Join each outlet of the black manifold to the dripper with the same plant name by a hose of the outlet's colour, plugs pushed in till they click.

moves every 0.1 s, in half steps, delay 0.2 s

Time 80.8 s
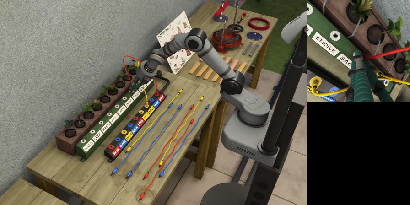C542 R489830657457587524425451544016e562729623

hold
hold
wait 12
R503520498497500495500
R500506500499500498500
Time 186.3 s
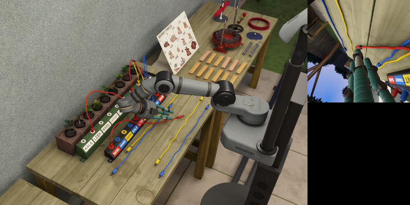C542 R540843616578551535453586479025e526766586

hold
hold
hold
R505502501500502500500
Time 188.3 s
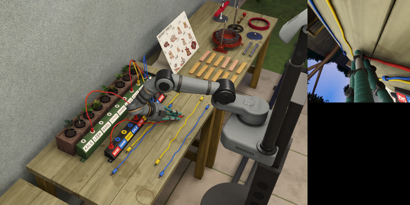C542 R552851622580549534455587481017e527767592

hold
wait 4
R499496503
R499486503501500502500
R495472499500502504500
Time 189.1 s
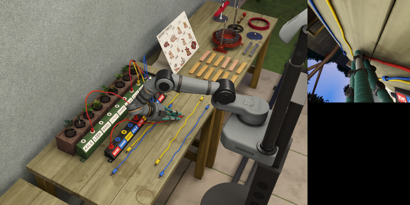C542 R552850622580549534455587481016e527767592

R484458496501504509500
R468442493502508515500
R455430489500510521500
R440424484502512527500
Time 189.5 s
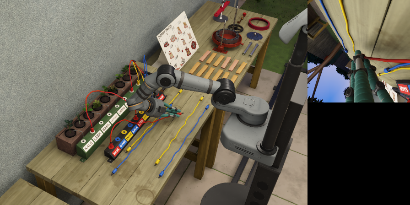C542 R548841621577555532447583483016e530757593

R429420481502516531500
R422420478502518536500
R417420476503518537500
R417420476503516537500
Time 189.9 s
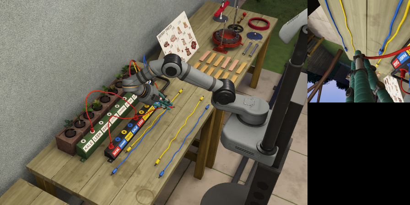C542 R533824617565572524427568491016e536742592

R416422475501516538500
R415430473501518538500
R415442473502518540500
R410456471503520542500
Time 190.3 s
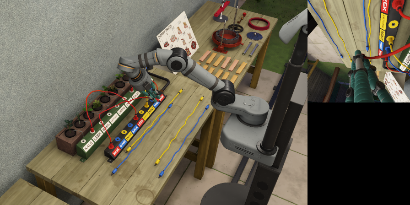C542 R515807612544588519410544502016e540735590

R407466466502520543500
R404480466501520546500
R403488464502520547500e517484490
R402494462503520549500
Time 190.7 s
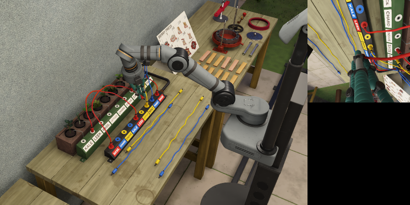C542 R495799605516597516402514517016e541733587

R401496460501520550500
R402498458501520550500
R405502460502520547500
R413512465502518543500
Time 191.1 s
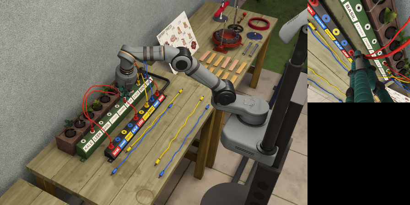C542 R474798597484597519408479532016e544730583

R423522471501514538500
R439538478501510530500
R454552485500506521500
R469566495500504512500
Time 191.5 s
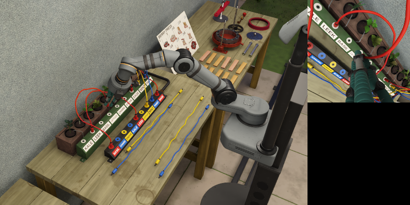C542 R457803590462589523421455542016e544731579

R480572502500502507500
R488564503
R493554504
R497540502
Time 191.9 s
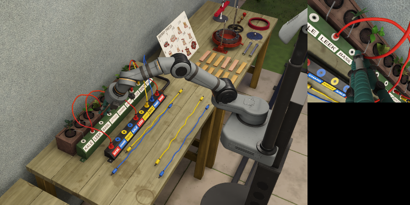C542 R452817590456587524425450544016e541737579

R498526501
hold
R501504502
hold
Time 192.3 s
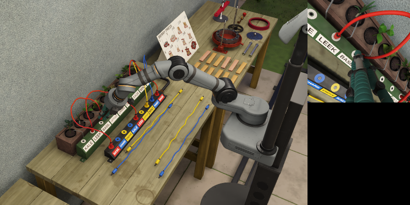C542 R452823591456587524425450543016e539739579

hold
hold
hold
hold
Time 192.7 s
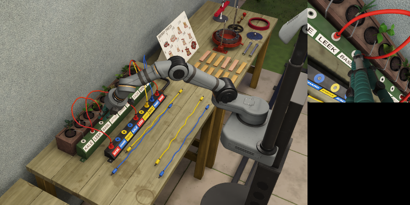C542 R452823591456587524425450543016e539739579

hold
hold
hold
hold
R498508504
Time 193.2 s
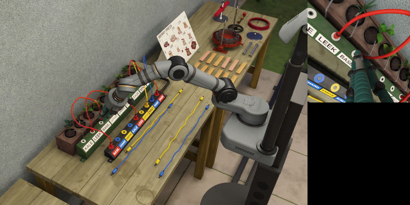C542 R452823591456587524425450543016e539739579

R497514506502500499500
R498516504
R500512500
R502514499
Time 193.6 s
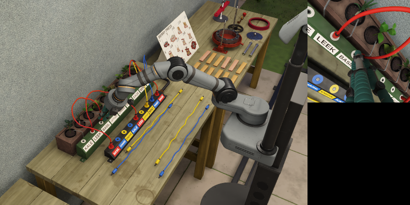C542 R451825592457587525425450543016e538741579

R503520501499500498500
R501526502498500497500
R504536502498500492500
R506550503498502489500
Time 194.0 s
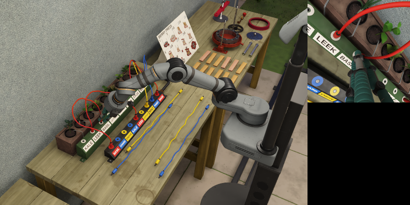C542 R451828591457587524425450543016e537742580

R509556504498502489500
R509558504
R509556504495502487500
hold
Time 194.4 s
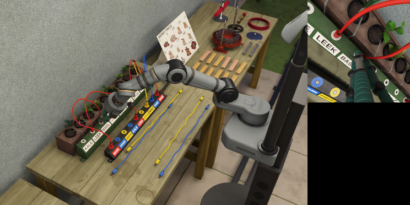C542 R451830591456586525425449543017e536744579

hold
hold
hold
hold
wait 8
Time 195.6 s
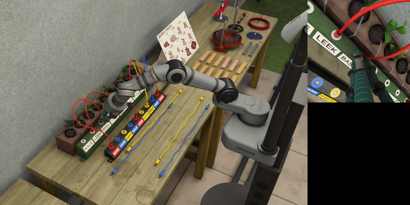C542 R451830591457587524424451543016e536744579

R505526501499502494500
R500508500500500500500
R500500500500500500500
R500498500500500500511
R500496500
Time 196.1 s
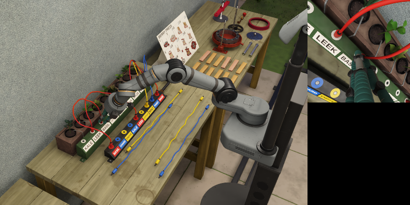C542 R451830591457587525425450543016e537743579

hold
R500498500
hold
R502496499
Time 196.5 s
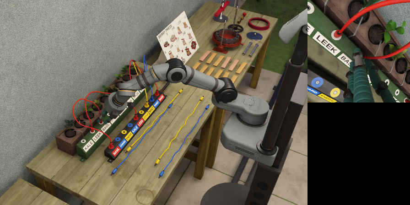C542 R451830591457587525425450543028e537743579

R505488497
R510474494
R517460493
R520442491499502498500
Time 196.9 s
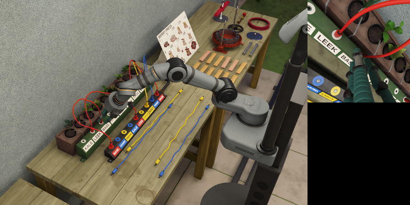C542 R452827591457587525425450543028e539740579

R521424488
R521408488496504498500
R519398489495504499500
R519398489492506498500
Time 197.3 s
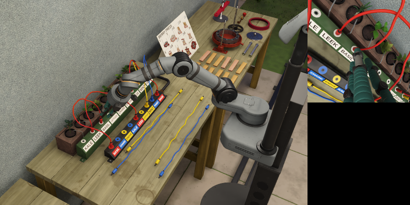C542 R457810588457587524425451545028e545731579

R524406486488508495500
R534424478485512495500
R546446471483514494500
R561472462477518492500
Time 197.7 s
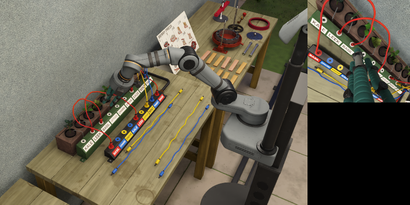C542 R463790585461590519427457553028e550724578

R575496459472522491500
R581518456466524490500
R581532456463526489500e546478531
R575542459461528488500
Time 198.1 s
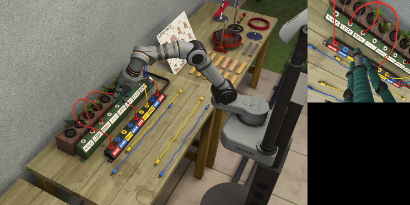C542 R478788576467594505435474571028e560717580

R571548463457530486500
R563552466455530487500
R558556469455530487500
R557556471455532487500
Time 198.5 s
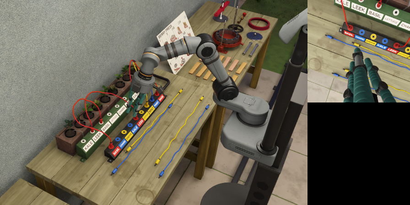C542 R493798567474595482452503587028e569714588

R557556471455532487500
R559558470455532487500
R557558471455532487500
R558558473455532487500
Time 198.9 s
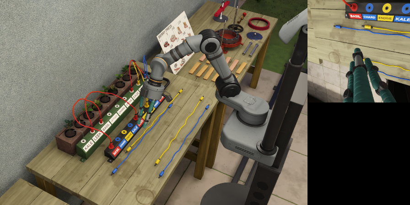C542 R506810560475587458475536590028e574714596

R558558473455530487500
R557560471456530488500
R555560471459530489500
R550560467464526491500
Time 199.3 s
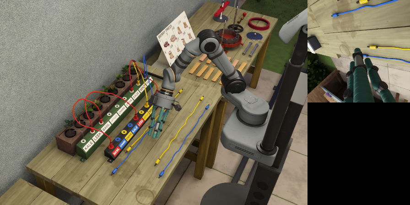C542 R519822554470572437500566576028e573720602

R544558461467524491500
R538556455472520491500
R534554455477516492500
R527546459483514494500
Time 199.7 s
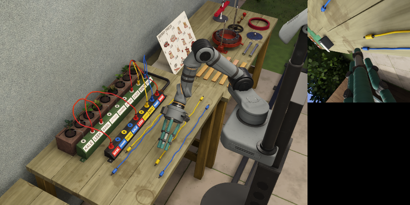C542 R528835545462557427517581555028e568735600

R519536466486510496500
R514526476492506498500
R510518485495504499500
R505508493
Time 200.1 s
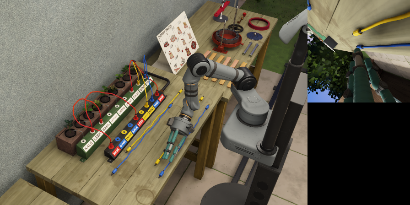C542 R533843537458551425524586545028e565747593

hold
hold
R496502493
R491504484
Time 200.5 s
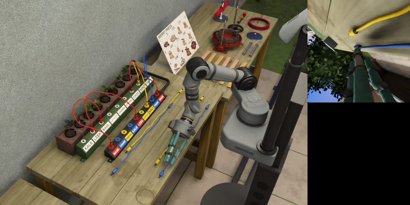C542 R533844536457550425524587544028e565748591

R485510474499502498500
R478514466497502499500
R478516466498502501500
R481516472
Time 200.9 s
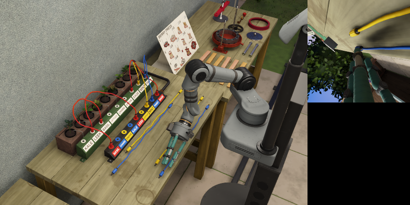C542 R530846531457549424525587542028e563751587

R488518479
R493518488
R497514495
R498508497500500500479
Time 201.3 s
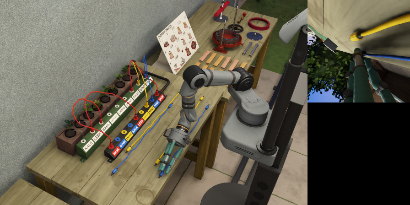C542 R527850526456549425525587542028e560755582

R498508497
R500508496
R503506494500500500500
hold
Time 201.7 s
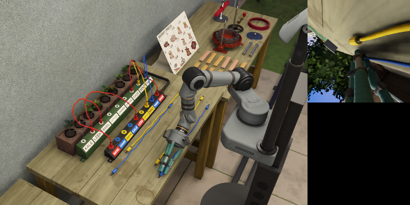C542 R526851527456549425525587542018e560756582

hold
hold
hold
hold
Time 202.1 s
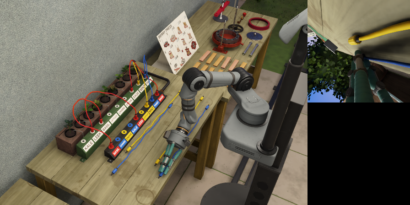C542 R527851526455548425525588542016e560756581

hold
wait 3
R502496499502498499500
R502488499504496500500
R496476505507494500500
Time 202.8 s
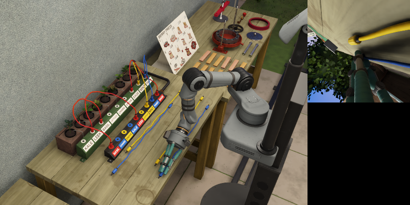C542 R527850526456549425525587542016e560756581

R490466515511492503500
R481458527519486505500
R475456537527480507500
R468460549533474509500
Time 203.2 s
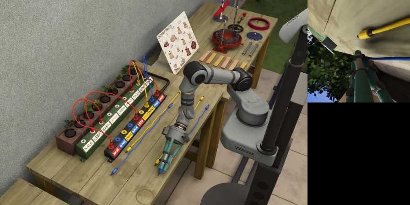C542 R525843529460555427519583552016e562745585

R461462557538470510500
R455466565544470512500
R454468568546468512500
R455470565545468513500
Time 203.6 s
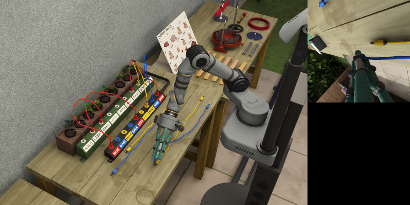C542 R517835541470572437500566575016e563729593

R454470564545468513500
R455470563546468512500
R457472562546468512500
R461474560548468511500
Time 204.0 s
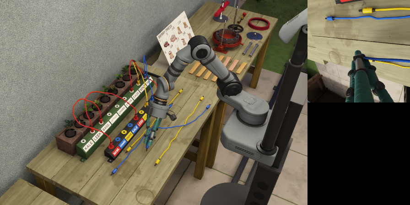C542 R507828556475587457474536589016e564719592

R462476559548468511500
R463480560548468511500
R469484562547468510500
R474490563547468510500
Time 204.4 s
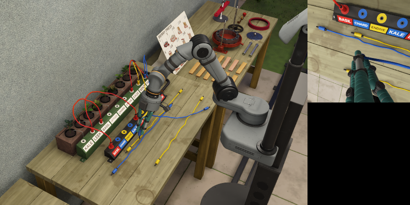C542 R498822569474595483450502586016e564716586

R480498565546468512500
R484506565546468512500
R488514563544470509500
R488526555537474508500
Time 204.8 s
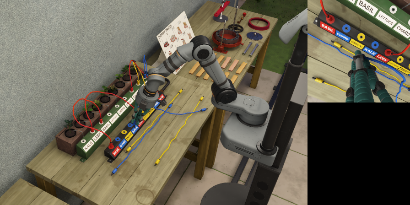C542 R493821584466594509432469567016e564715582

R489534545529480506500
R491536533521486504500
R492534523514492501500
R496530514507496500500
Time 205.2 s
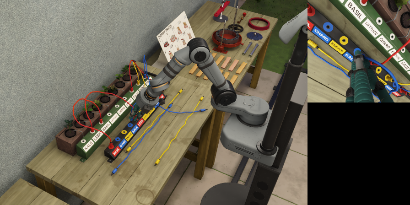C542 R490827594459588523425453546016e559717580

R497522506
R499512503
hold
hold
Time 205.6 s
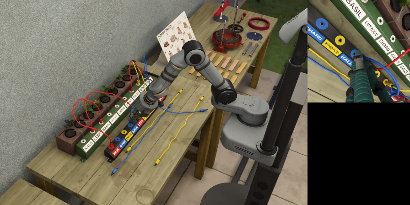C542 R489832596458587525424451544016e555720581

hold
hold
hold
hold
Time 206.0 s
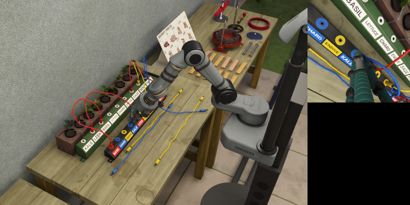C542 R489832596458587525424451544016e555720581

hold
hold
hold
R498508504503500501500
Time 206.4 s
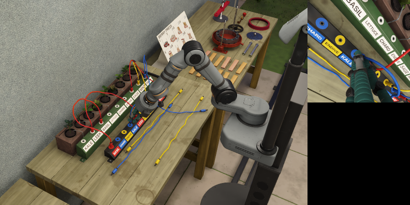C542 R489832596458587525424451544016e555720581

R497516506
R498516504
R499512503
R501514502
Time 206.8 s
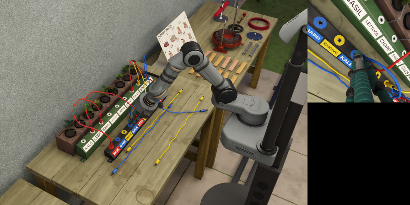C542 R489834596458587526424451543016e554722581

R502518499499500498500
R501522502
R504530502500500496500
R502540503498500492500
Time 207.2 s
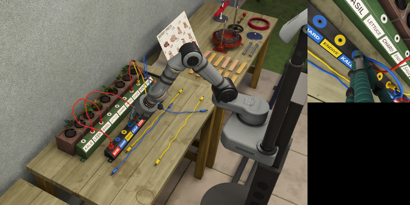C542 R489837596458587526425451543016e552724582

R505546504497500490500
R505546504
hold
R505538504
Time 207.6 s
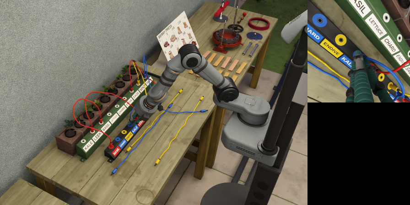C542 R489839596458587526424451543016e551726582

hold
hold
hold
hold
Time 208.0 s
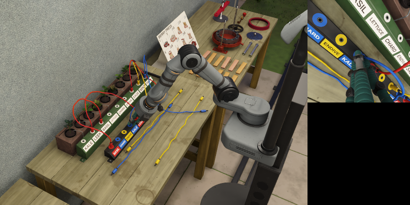C542 R489839596458587526424451543016e551726582

hold
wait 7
R502520503497500495500
R501506502499500498500
R501500502500500500500
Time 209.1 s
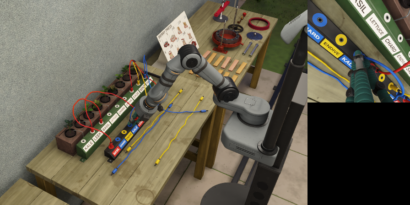C542 R489839596458587526424451543016e551726582

R501496502500500500512
hold
hold
hold
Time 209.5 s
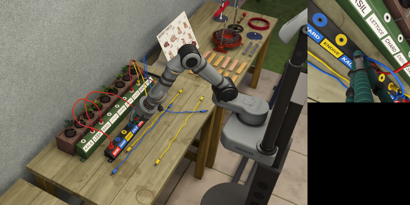C542 R489839596458587526424451543021e552725582

R501500497
R502494496
R505488497
R510476494
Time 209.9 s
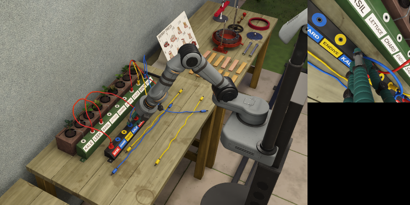C542 R489838596458587526424451543028e552724582

R518462492
R531446494500498496500
R544438496499496491500
R553442499499496487500
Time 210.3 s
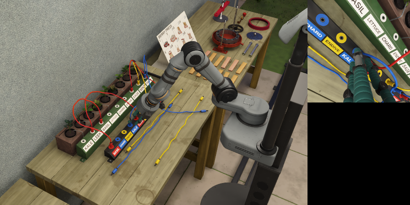C542 R492831595458587525424451543028e559718581

R558448504499496482500
R564458511495492475500
R576470523493488465500
R582486534492484458500
